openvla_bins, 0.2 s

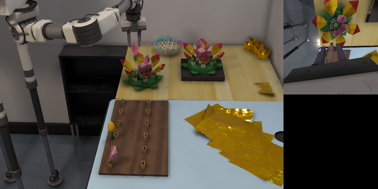R -34 -236 1715, 3 85 52, 99 -9 9, 33. Base. Camera 942, -3 -84 -54

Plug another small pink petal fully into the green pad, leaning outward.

132 112 156 128 91 104 77 128 128 128
